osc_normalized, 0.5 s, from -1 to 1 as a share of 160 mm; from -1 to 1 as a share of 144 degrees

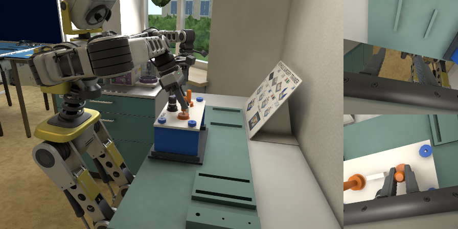R 427 -53 197, 44 2 -90, 3 -100 -1, 16. L 353 338 173, 0 0 -100, 4 -100 0, 60. Base. Camera 567 -849 496, -21 90 -39, 97 24 2

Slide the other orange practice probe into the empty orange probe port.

[0.004, 0.001, -0.060, 0.000, 0.001, 0.000, 0.99, 0.000, 0.000, 0.000, 0.000, 0.000, 0.000, -0.08, 0.000, 0.000, 0.000]
